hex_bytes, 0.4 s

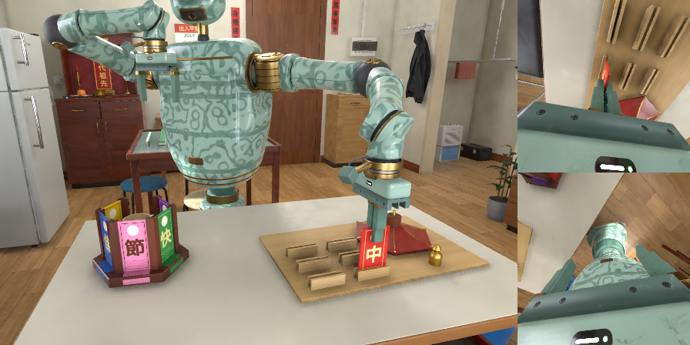R -286 67 1012, 0 100 0, -89 0 45, 110. L 224 302 610, 0 100 0, -29 0 96, 3. Base. Camera 403, 0 28 96, 100 0 0

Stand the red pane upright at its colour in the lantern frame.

80080080080080080000082280D6257FF7FE81DFFE800800800
